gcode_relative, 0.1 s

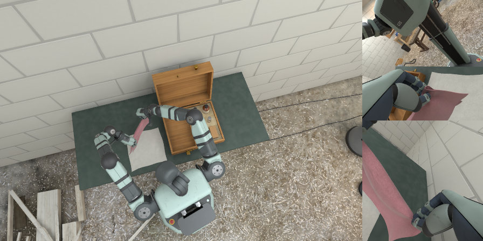R 608 2 1035, 2 1 -100, 71 71 2, 0, tips 13 27 103, 16 34 102, 4 36 104, -10 38 102. L 469 147 1033, -1 -1 -100, 71 71 -2, 0, tips 13 -36 102, 17 -48 105, 4 -47 105, -10 -43 102. Base. Camera -25 29 2484, 32 -16 -94, -48 -88 -1

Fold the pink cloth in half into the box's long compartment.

T1 G91 G1 X-4.1 Y-16.2 Z0.2 A0.2 B0.1 C3.6 S0.0
T2 G91 G1 X-11.7 Y-26.6 Z0.2 A0.0 B0.0 C3.6 S0.0
